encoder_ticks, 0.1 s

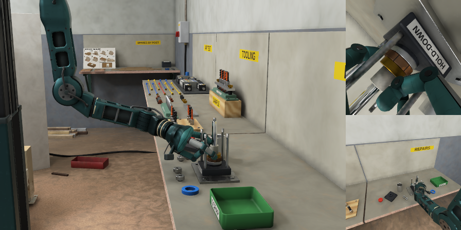R joints 3 -2 76 -89 -45 -29, 531 -118 50, 81 -17 -57, -4 94 -34, 53, tips 0 -42 146, -19 -11 99, -35 20 153. Torso joints 822. Base. Camera 192 -1298 433, 18 96 -20, 98 -18 -1
2077,2021,2914,1038,1538,1715,53,0,-42,146,-19,-11,99,-35,20,153,822,0,0,2048

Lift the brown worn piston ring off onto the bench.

2077,2030,2877,1012,1538,1753,53,0,-42,146,-18,-11,100,-35,20,153,822,0,0,2048
